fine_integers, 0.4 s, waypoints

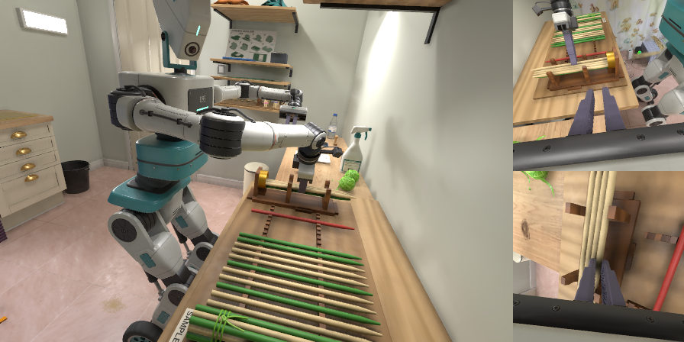R 530 11 90, 1 50 -87, -1 -87 -50, 11. L 441 282 217, -2 -82 -58, -100 3 0, 16. Base. Camera 495 -810 467, -16 91 -38, 98 20 8
53021,1115,8967,-26220,134,-107,1104,44069,28215,21738,16216,-16618,8395,1600,0,0,0

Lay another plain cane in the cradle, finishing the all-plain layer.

51018,1124,9045,-26136,159,-111,821,44078,28218,21728,16221,-16618,8388,1600,-7,5,1
